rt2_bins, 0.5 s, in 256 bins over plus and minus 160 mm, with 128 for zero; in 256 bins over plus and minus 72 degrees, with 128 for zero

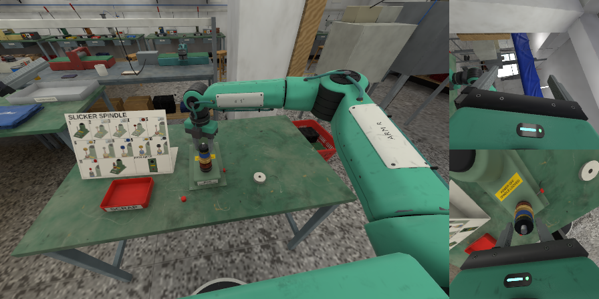R 604 -1 190, 0 0 -100, -48 -88 0, 50. L 498 296 579, 65 -69 32, -35 11 93, 110. Base. Head -9 43. Camera 137 -10 609, 72 -11 -68, -15 -99 0

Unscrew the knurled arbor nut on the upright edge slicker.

0 128 128 128 128 128 128 140 103 79 67 193 105 94 0 128 128 128 128 128
